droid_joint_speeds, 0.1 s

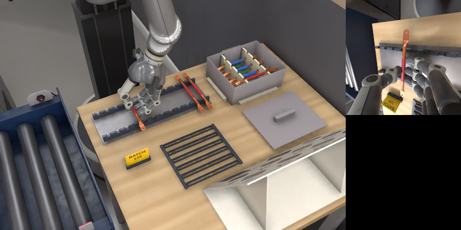R joints 11 42 13 122 -77 44 -39, 492 -112 900, -2 -42 -91, 5 90 -43, 4, tips 0 -14 175, 30 13 177, 0 13 178, -30 13 177. Torso joints 863. Base. Camera 1222 -352 1714, -58 30 -75, 47 88 -1

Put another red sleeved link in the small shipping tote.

[-0.22, -0.12, 0.26, -0.21, 0.64, 0.65, 0.10, 1.00, 0.000, 0.000, 0.000, 0.000, 0.000, 0.000, 0.000, 0.000, 0.000, 0.000, 0.000, 0.000, 0.000, 0.000, 0.000, 0.00]
